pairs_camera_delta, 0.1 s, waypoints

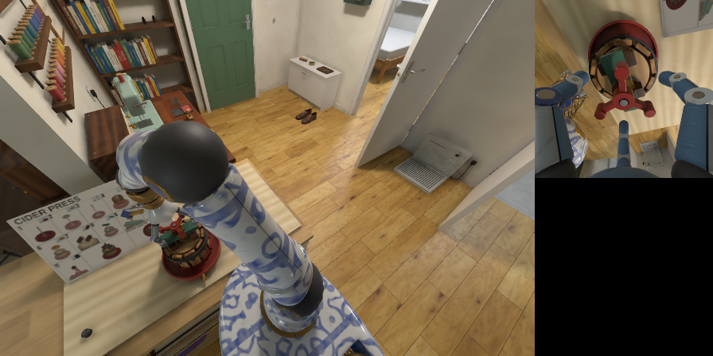R -310 160 668, 2 65 76, 27 -74 62, 108, tips 0 -62 147, 53 31 147, -54 31 147. Base. Camera 856, 0 -66 -75

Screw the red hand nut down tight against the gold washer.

position x=+4 y=-8 z=+6 rotation rx=+0.2 ry=+0.0 rz=+0.0 thumb thumb_x=+0 thumb_y=+0 thumb_z=+0 index index_x=+0 index_y=+0 index_z=+0 middle middle_x=+0 middle_y=+0 middle_z=+0 | base forward=+0 left=-1 turn_left=+0.0
